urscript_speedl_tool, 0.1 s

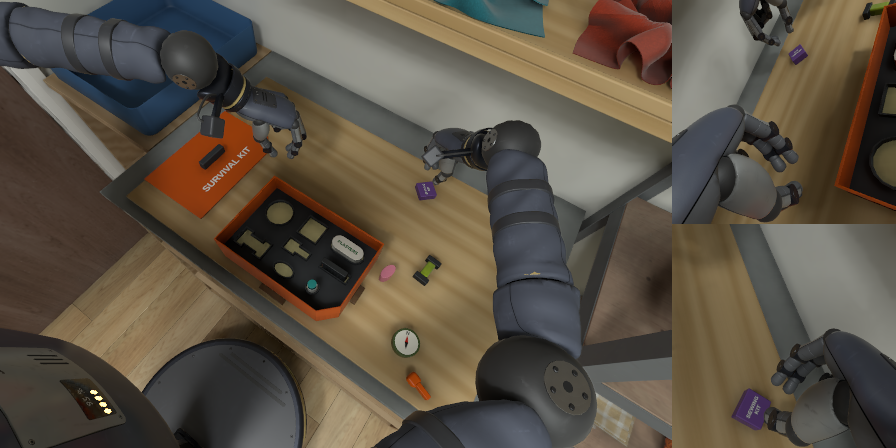R 226 550 407, 0 100 -1, -17 0 99, 21, tips 15 29 125, 23 65 125, 6 64 125, -10 40 66, -21 39 59. L -83 511 418, 0 100 0, -98 0 -20, 16, tips 14 -31 124, 24 -62 125, 6 -62 126, -10 -40 66, -21 -39 59. Base. Camera 642, 4 89 46, 100 -4 0

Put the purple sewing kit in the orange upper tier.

speedl(in_tool([-0.008, 0.002, 0.088, 0.00, 0.00, 0.00]), a=5) # right
rq_move(198) # right
set_thumb([0.000, 0.000, 0.000]) # right
set_index([0.000, 0.000, 0.000]) # right
set_middle([0.000, 0.000, 0.000]) # right
set_ring([0.000, 0.000, 0.000]) # right
set_little([0.000, 0.000, 0.000]) # right
speedl(in_tool([0.000, 0.000, 0.000, 0.00, 0.00, 0.00]), a=5) # left
rq_move(212) # left
set_thumb([0.000, 0.000, 0.000]) # left
set_index([0.000, 0.000, 0.000]) # left
set_middle([0.000, 0.000, 0.000]) # left
set_ring([0.000, 0.000, 0.000]) # left
set_little([0.000, 0.000, 0.000]) # left
set_base([0.000, 0.000, 0.00])
